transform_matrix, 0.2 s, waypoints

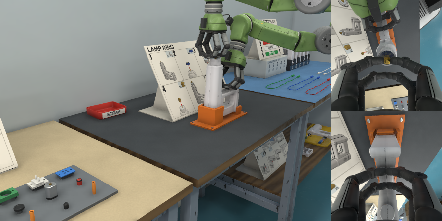R 514 -101 112, 19 32 -93, -86 51 0, 0, tips 18 -6 129, 18 5 129, -18 6 131, -18 -6 130. L 569 -18 238, 0 0 -100, -71 70 0, 10, tips 19 13 130, 18 -13 130, -18 -6 130, -18 6 130. Base. Camera 517 1056 399, 18 -93 -31, -98 -19 1
right matrix: -0.474 -0.860 0.190 0.514 -0.796 0.511 0.324 -0.101 -0.376 0.002 -0.927 0.112; gripper: 0.000; thumb: 0.018 -0.006 0.129; index: 0.018 0.005 0.129; middle: -0.018 0.006 0.131; ring: -0.018 -0.006 0.130
left matrix: -0.702 -0.712 -0.004 0.569 -0.712 0.702 -0.002 -0.018 0.005 0.002 -1.000 0.238; gripper: 0.010; thumb: 0.019 0.013 0.130; index: 0.018 -0.013 0.130; middle: -0.018 -0.006 0.130; ring: -0.018 0.006 0.130
base: 0.000 0.000 0.000

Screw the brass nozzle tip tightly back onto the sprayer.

right matrix: -0.473 -0.861 0.190 0.514 -0.796 0.509 0.327 -0.102 -0.378 0.003 -0.926 0.109; thumb: 0.018 0.000 0.126; index: 0.018 -0.005 0.124; middle: -0.018 -0.006 0.124; ring: -0.018 0.005 0.124
left matrix: -0.957 -0.291 -0.006 0.574 -0.291 0.957 0.001 -0.025 0.005 0.002 -1.000 0.237; gripper: 0.000; thumb: 0.019 0.002 0.123; index: 0.018 0.004 0.121; middle: -0.018 0.009 0.120; ring: -0.018 -0.009 0.121
